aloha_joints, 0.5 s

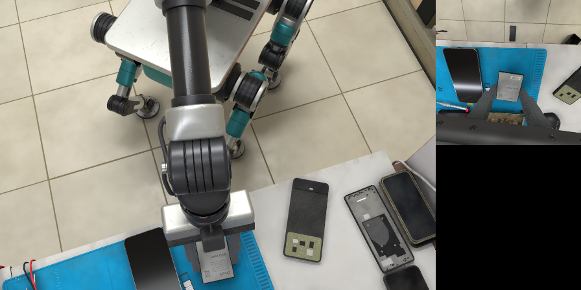R joints -26 71 10 41 -8 52 -7, 681 385 40, 22 18 -96, -63 78 0, 55. Torso joints 163. Camera 780 444 814, -34 -18 -92, -45 89 0
[-0.447, 1.238, 0.182, 0.721, -0.146, 0.913, -0.126, 0.43, 0.163]

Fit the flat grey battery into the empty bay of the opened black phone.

[-0.481, 1.200, 0.136, 0.762, -0.142, 0.904, 0.024, 0.36, 0.163]
